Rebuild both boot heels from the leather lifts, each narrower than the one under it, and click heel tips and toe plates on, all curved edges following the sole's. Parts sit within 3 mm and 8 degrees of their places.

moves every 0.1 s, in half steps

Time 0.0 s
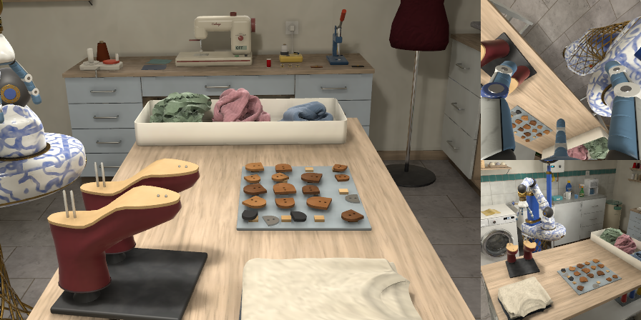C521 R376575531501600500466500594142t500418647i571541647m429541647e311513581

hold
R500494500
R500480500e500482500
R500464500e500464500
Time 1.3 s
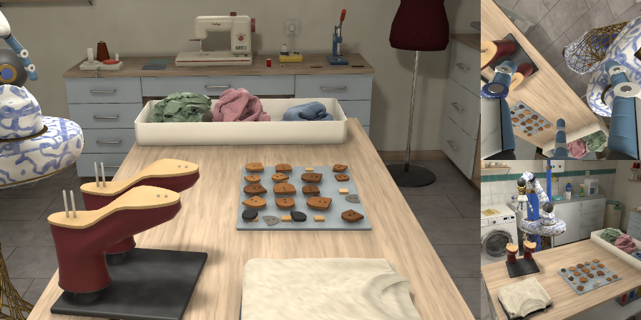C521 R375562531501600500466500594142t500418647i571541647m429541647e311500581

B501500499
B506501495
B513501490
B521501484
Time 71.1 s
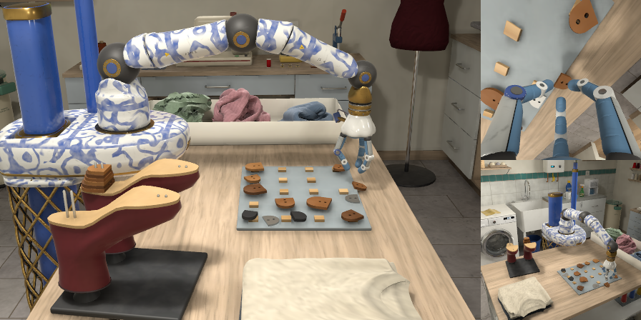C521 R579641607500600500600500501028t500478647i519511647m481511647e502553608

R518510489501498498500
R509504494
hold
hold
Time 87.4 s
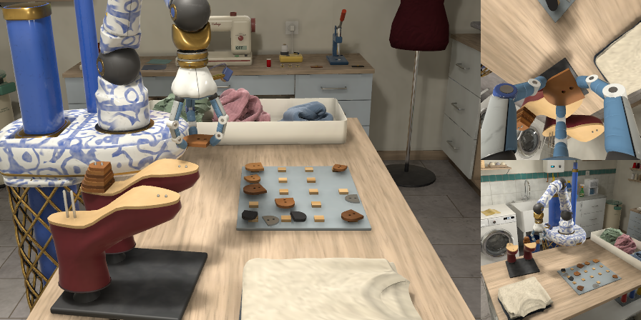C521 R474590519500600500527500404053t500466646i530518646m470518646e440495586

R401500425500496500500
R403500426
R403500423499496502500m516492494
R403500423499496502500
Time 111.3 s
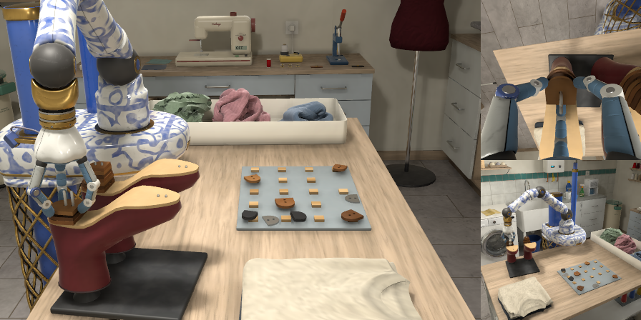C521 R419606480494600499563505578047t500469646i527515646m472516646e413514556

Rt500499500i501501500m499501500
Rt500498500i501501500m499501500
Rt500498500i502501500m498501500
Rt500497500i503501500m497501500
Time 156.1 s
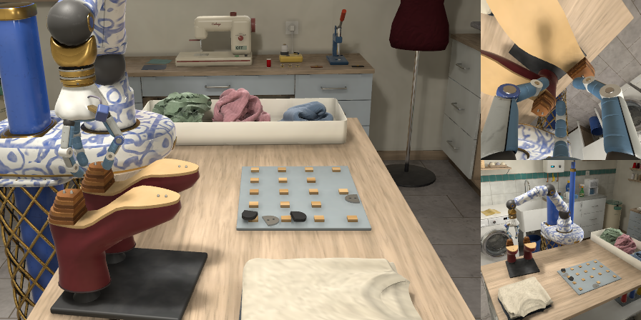C521 R432590490501600499401500485044t500470646i526515646m474515646e432506569

R587498584502468501500
R588498585503468500500
R587498584503468500500
R585500583500468500500
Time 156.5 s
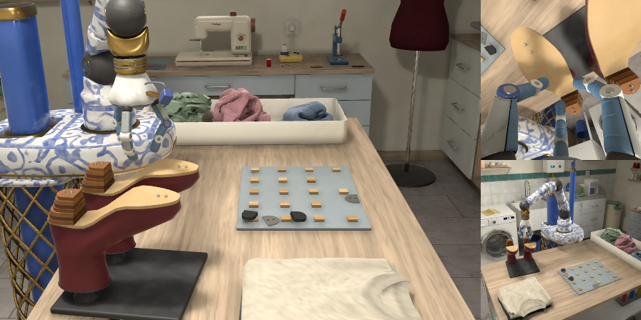C521 R452589509500600500408500462044t500470646i526515646m474515646e436499583

R587500584500468500500
R587502584503468500500
R587510581503468500500
R583522579500470500500
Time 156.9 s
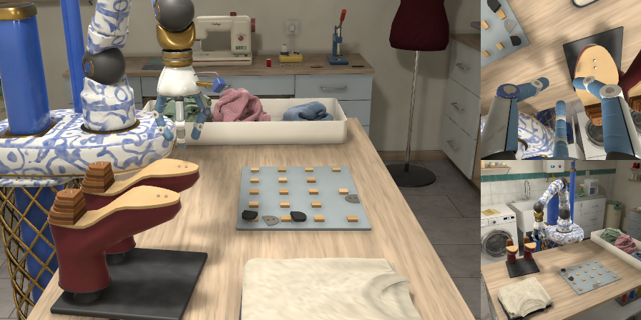C521 R471590527500600500420500440044t500470646i526515646m474515646e437495593

R576542575501470498500
R571562569503468500500
R564578561501468498500
R558586556501468498500e540522488
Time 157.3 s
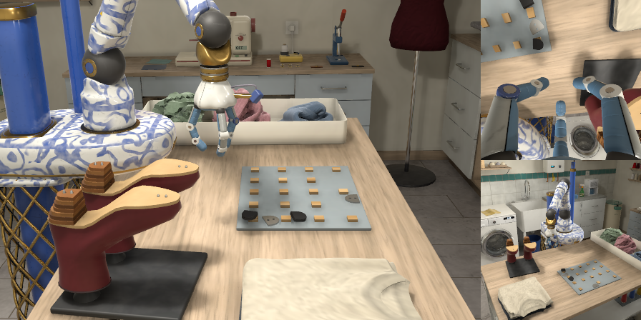C521 R488604542500600500437500423044t500470646i526515646m474515646e444497596

R553592553500470500500e545530484
R551596549498470499500
R548598546500468497500
R540596540501472498500
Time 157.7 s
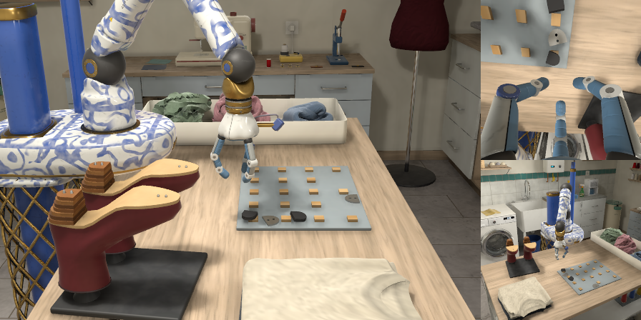C521 R499625554499600500457499410044t500470646i526515646m474515646e456505592

R531588529501478498500
R521572519500486497500
R508548509500494497500
R502528504
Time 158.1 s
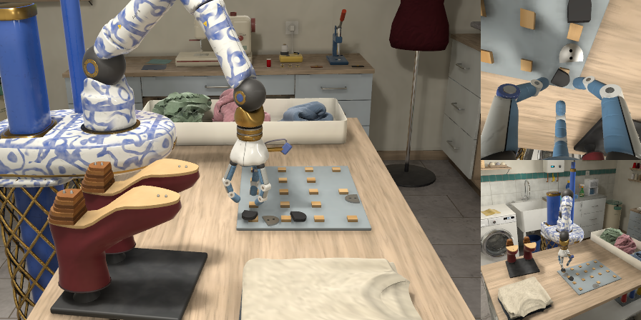C521 R504641559499600500468500405044t500470646i526515646m474515646e465514589

hold
hold
hold
R500500497
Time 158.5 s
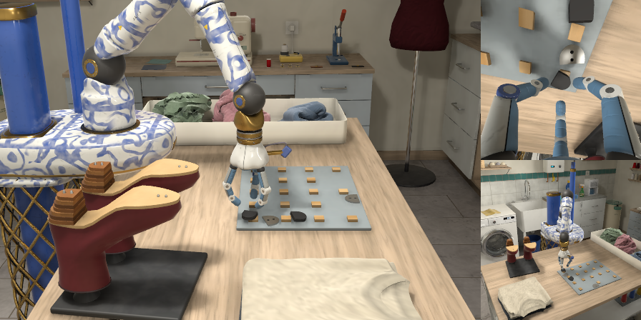C521 R504642559500600500468500405044t500470646i526515646m474515646e465515589

hold
R498506499
R497514498
R497526498501500498500
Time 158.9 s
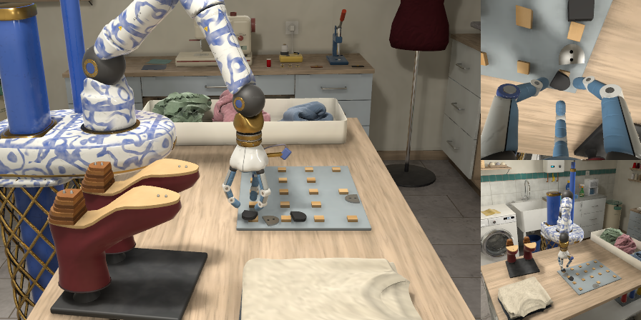C521 R504644558500600500468500405044t500470646i526515646m474515646e466516588

R497534498
R497532498500500497500
R500520500t500501500i499499500m501500500
R499510502t500504500i496498500m504498500
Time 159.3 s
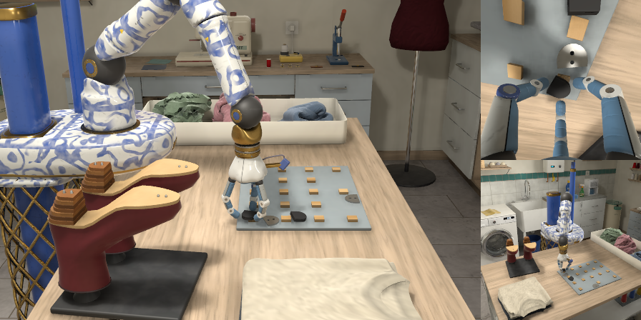C521 R504650558501600500468501405044t500470646i526515646m474515646e468520585

R500504500
Rt500504500i496498500m504498500
R500500500t500504500i496497500m504498500
Rt500504500m504498500
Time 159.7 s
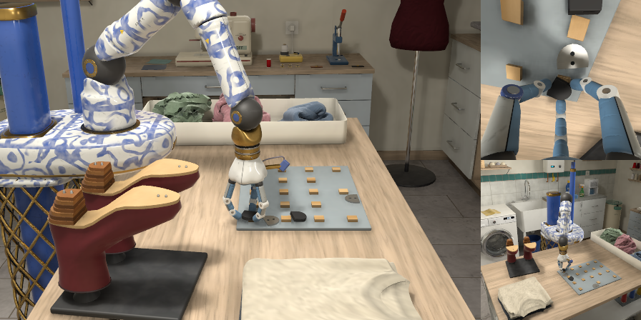C521 R504651558502600500468501405034t500475646i522513646m478513646e468520585

Rt500504500i496497500m504498500
Rt500506497i491495496m509495496
R500488500t500516493i480488489m520488489
R498470499t500524487i470483479m530482479
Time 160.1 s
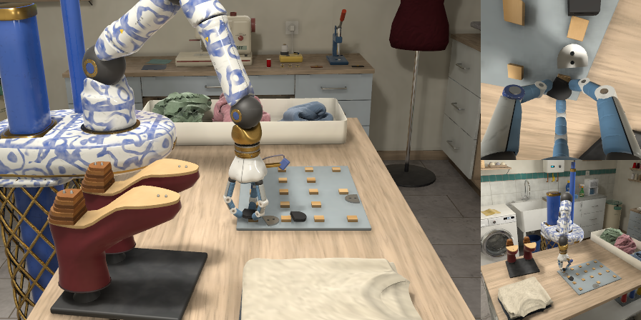C521 R504649558502600500468501405030t500477646i520511646m480512646e468519585

R494442495500506500500t500524487
R487416490502512501500m529483481
R477400480502522501500i472483482
R466394469500532503500t500523488
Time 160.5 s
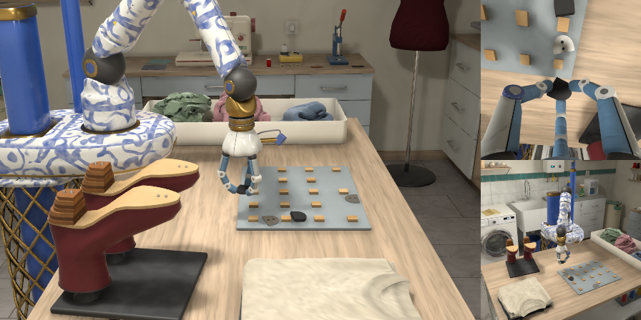C521 R500630555502600500456501410029t500478645i519512645m481511646e459509590

R458394463500536503500
R454398458500536503500
R450402454500538503500
R445404450500538503500
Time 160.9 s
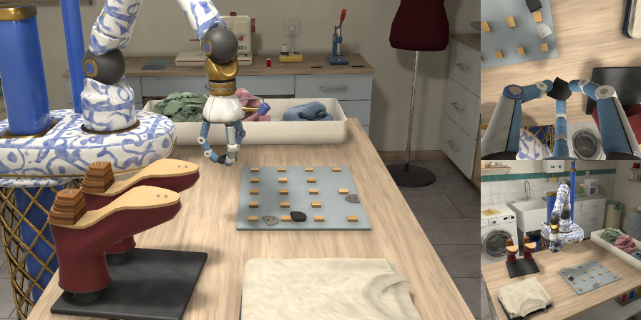C521 R489607545502600500432501426029t500478645i519512645m481511646e447499596

R438412445500536503500
R435420440502536501500
R428436433502538501500
R419454425500538503500e472494481
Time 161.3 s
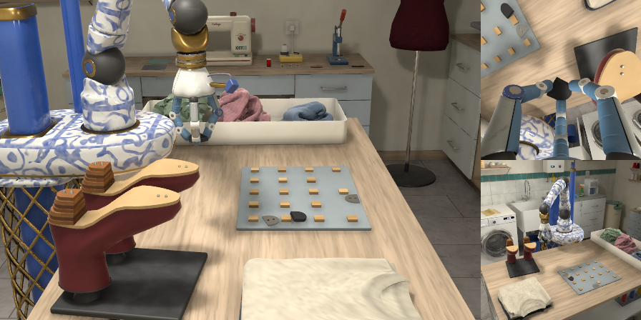C521 R473591532502600500414502448029t500478645i519512645m481511646e438494596

R414474422499536502500
R412490420499536502500
R411498422500538503500
R411500422499538502500
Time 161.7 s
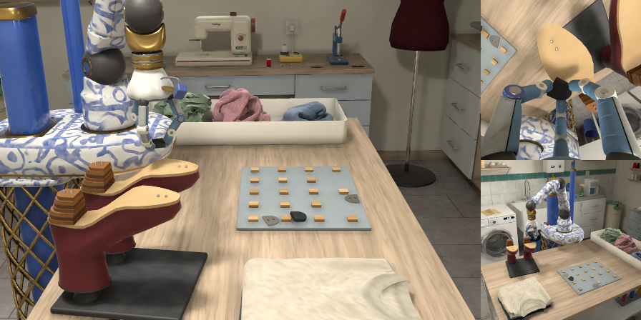C521 R454589514501600500403501475029t500478645i519512645m481511646e435496589

R411502419499536502500
R412502420500536500500
R412502420500536500500
R411504422497536500500
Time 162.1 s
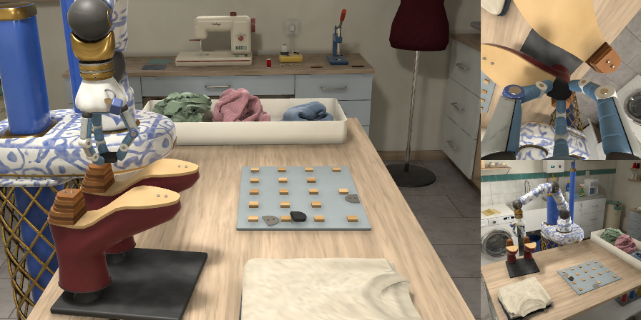C521 R434590497501600501400501503029t500478645i519512645m481511646e434502576

R419510431497528500500
R434516442499520502500
R453514459499512502500
R471510475
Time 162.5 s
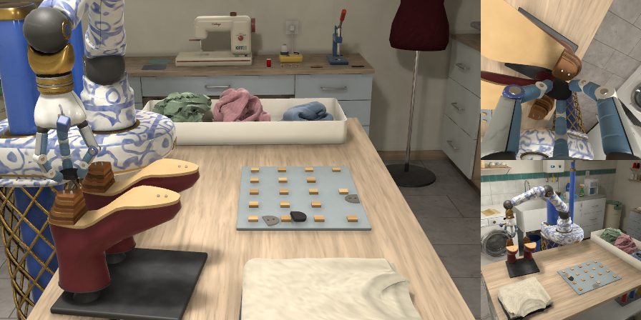C521 R420592485501600500401501516029t500478645i519512645m481511646e430510564

R487504490
R498500496
hold
R500500500
hold
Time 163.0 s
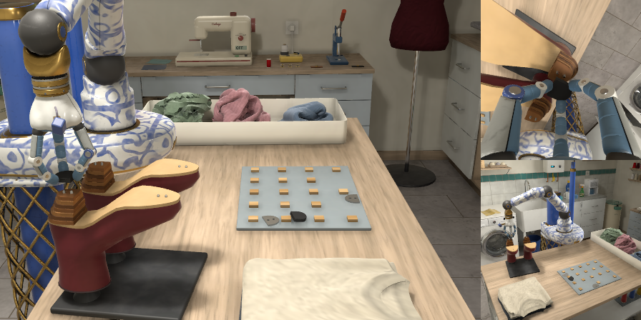C521 R419593484500600500401500516029t500478645i519512645m481511646e430511563

R503502492
R508504483501500498500
R509512479
R507518480501500498500
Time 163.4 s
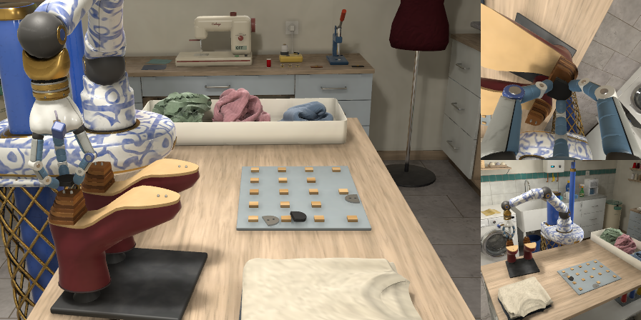C521 R420594482501600500401501516029t500478645i519512645m481511646e430514560

R505516486501500498500
R502514494
R500514500
R499514502
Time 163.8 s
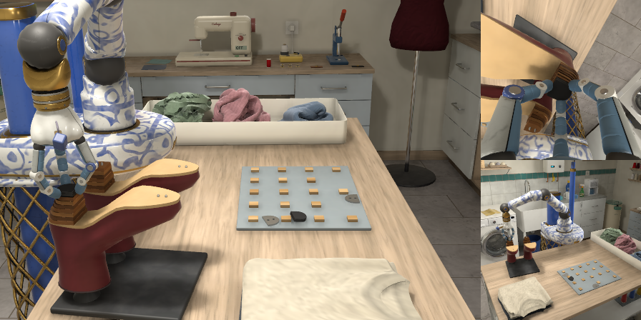C521 R421597480502600501401502516028t500478645i519511645m481511646e430516557

R500514500
R500518500
R500520500
hold
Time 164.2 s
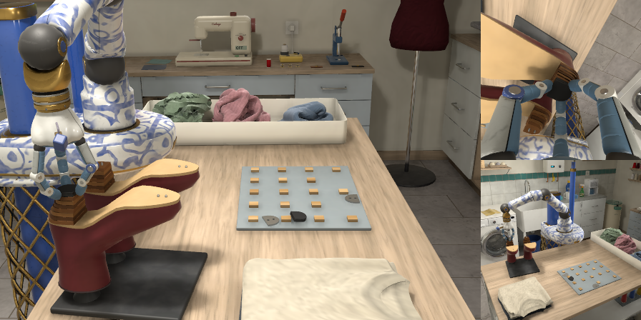C521 R421598480502600500401502516028t500477645i519511645m481511645e430516557

hold
R500508500
R500500500
R500496500
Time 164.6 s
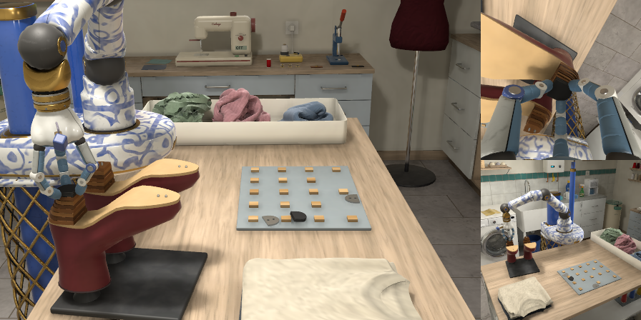C521 R421598480502600501401502516028t500477645i519511645m481511645e430516558

R500494500
R500494500
R500494500
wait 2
R500498500t500512495i485491492m516491492
R500500500t500499500i499500500m501500500
Ri501500500m499500500
Rt500499500i501501500m499501500
Rt500499500i501501500m499501500
Rt500498500i502501500m499501500
Rm499501499
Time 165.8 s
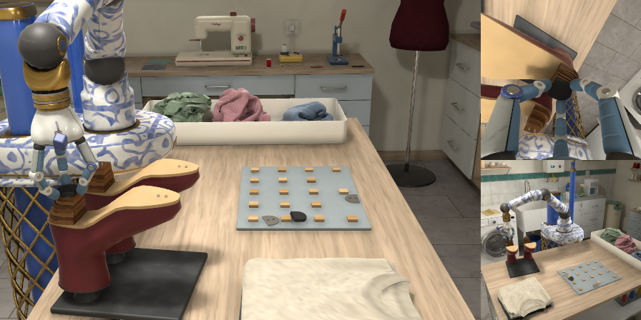C521 R421597480502600501401502516035t500474646i521513646m478513646e430516558

R500490500
R500474500t500499500i502501500m498501500
R516466512500496500500t500498500i502501500
R539466528499490502500m498501501
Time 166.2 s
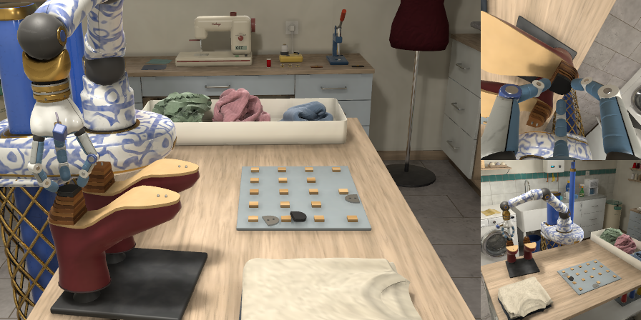C521 R423593481502600501401502515039t500473646i523514646m476514646e430514559

R546474532498490503500i502500501
R535486524499494502500
R519496512m499500500
R506500505502498501500t500499501
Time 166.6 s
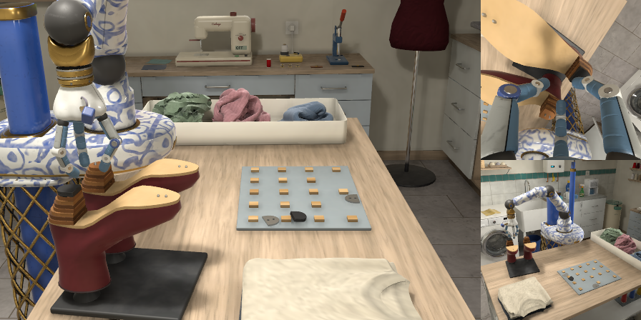C521 R430589486501600499400501510041t500471646i525514647m475515647e433510565

hold
hold
hold
Rt500497501i503502501m497502501
Rt500483504i515509504m485509504
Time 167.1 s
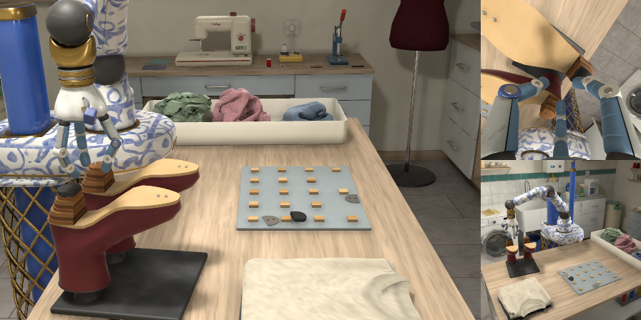C521 R430589486500600500400500509043t500470647i526514647m474515647e434510565

Rt500468504i531518503m470518504
Rt500455500i536521500m464521501
Rt500465496i532519496m468519496
Rt500479495m480511495
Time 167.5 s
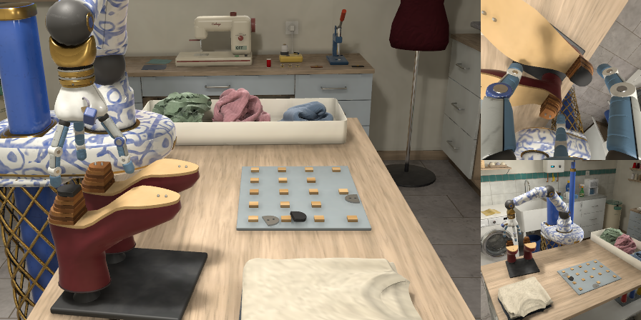C521 R430589486500600500400500509136t500423649i565538649m435538649e434510565

Rt500492497
hold
hold
R514500508t500507500i498499500m503499500
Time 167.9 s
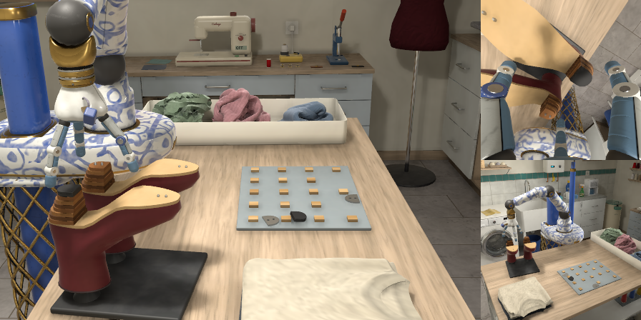C521 R431589486500600500400500509142t500418647i571541647m429541647e434510565

R531500521500498500500t500513500i493496500m508496500
R556498538500490503500i490494500m510494500
R578498552500480503500t500509499i491495499m509494499
R594500564502474504500t500506499i492495499m509494499
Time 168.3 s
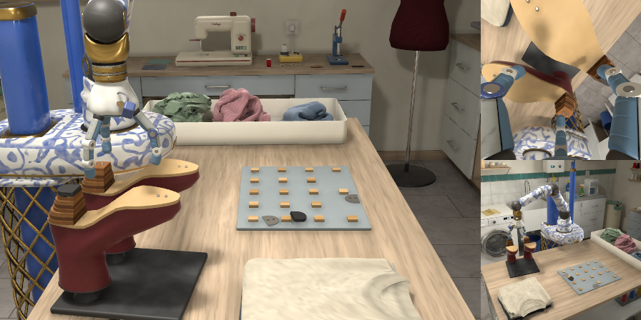C521 R445590495498600500400498499120t500433647i560535647m441534647e438506572

R599498568504470505500t500505500i491495500m510494500
R601498569504468505500t500504500i490494500m511494500
R601500569505468504500t500505500i490494500m511494500
R602500568505468504500t500507500i490494500m511494500
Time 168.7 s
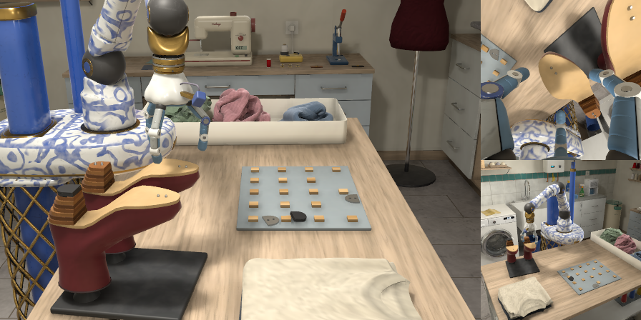C521 R465589509495600501403495477101t500438647i550529647m452528646e444503582

R601502569505468504500t500508500i490494500m511494499
R601508569505470504500t500508500i490494498m511494495e527506521
R597518567505470504500t500508500i490494494m511494491
R594536562505468504500t500509500i490494490m511494488
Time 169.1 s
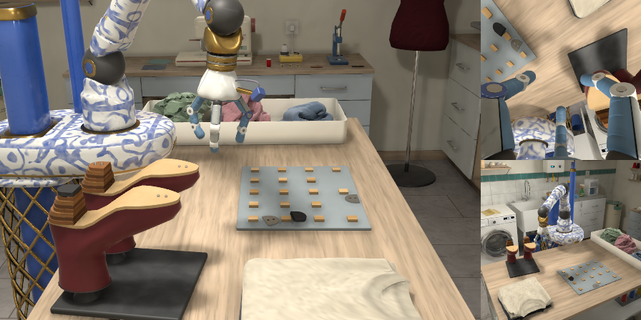C521 R490593526490600502413493452070t500449647i536520643m467519640e451504588

R592552560506468502500t500509500i489494488m509494491
R586564558506468502500t500511494i491495492m503498495
R580572556506468502500t500512489i496498495m503498498
R578576552506470502500t500512487i497499498
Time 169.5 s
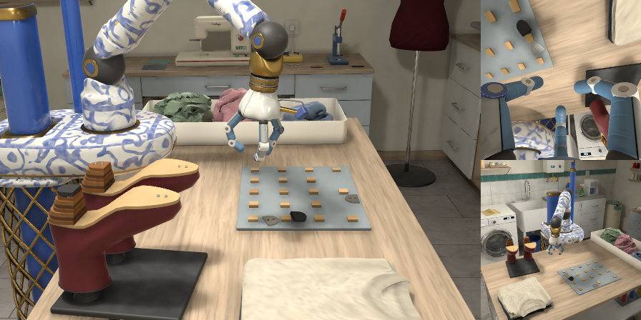C521 R509607538486599504428493431049t500463639i526515633m474515633e463512589

R575580550506470502500t500510492i498499499
R572582550506468502500t500506500i493496497m507496497
R571584549506468502500t500495505i500499500m501500500
R569588545507470500500t500498500
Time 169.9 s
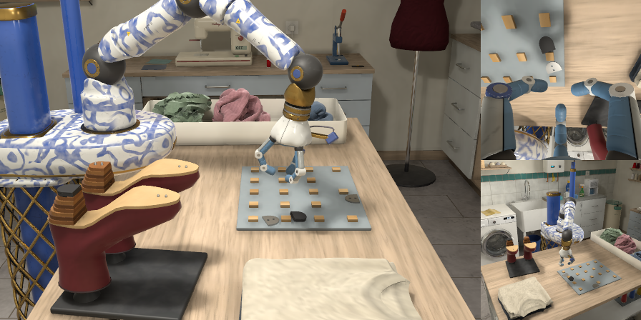C521 R525626550482598505446495416041t500467637i523513632m478513632e475527589

R564590541507472500500t500502496m497502501
R552586534507476500500t500505496i496498498m504498498
R537576524504484501500t500509496i488494494m511493494
R520554513501492498500t500502499i500501500m499500500
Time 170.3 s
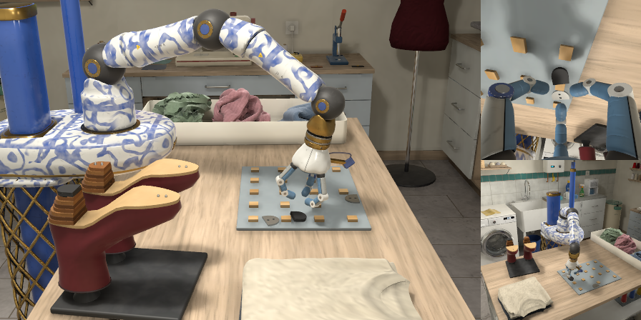C521 R535642556479598507460498409034t500472633i520512630m480512630e484546588

R506534505500496497500t500499500i505503502m495503502
R500516500
R501504498i504502502
hold
hold
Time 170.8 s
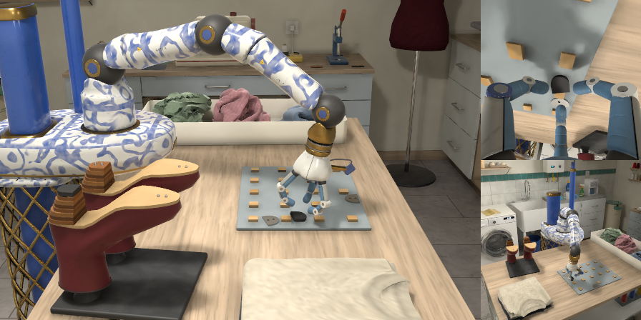C521 R536647557480598506461498408042t500471633i525514633m475514632e485549588

hold
hold
R497508500
R495516504500502497500
R494526505501502496500
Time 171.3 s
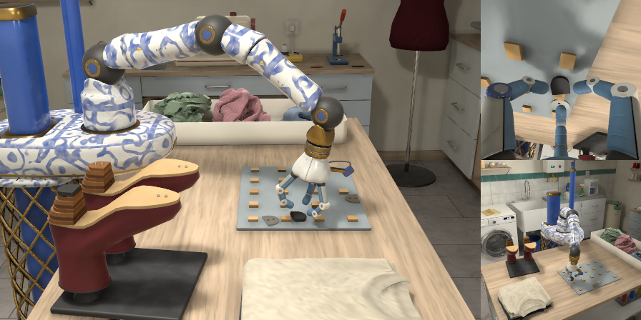C521 R535649557481598506461498408042t500471633i525514633m475515632e485548588

R492532504501500496500
R494528501500500497500
R496518502
hold
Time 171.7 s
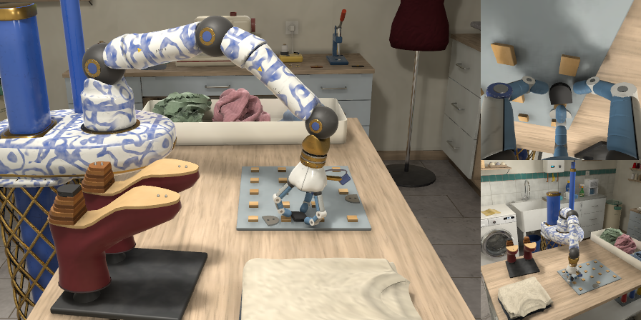C521 R534655558483598507460499408042t500471633i525514633m475515632e485550588

hold
R500500500
Rt500507500i496497500m504498501
hold
Rt500506500i495497500m504497500
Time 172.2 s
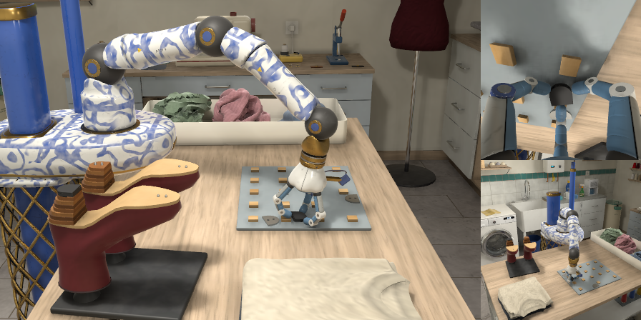C521 R534655558483598506460499408035t500476633i523513633m477514633e485549588

Rt500503500i495498500m505497500
Rt500499499i498499499m501499499
Rt500501498i496498497m504498498
Rt500503497i494496495m507496496
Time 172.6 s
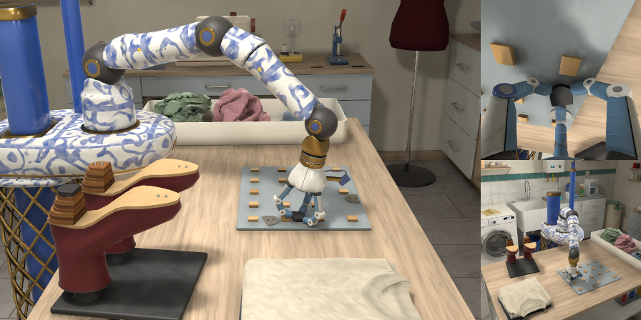C521 R534655558483598506460499408033t500476633i521512633m478512633e485550588

Ri494496496
Rm506497497
hold
hold
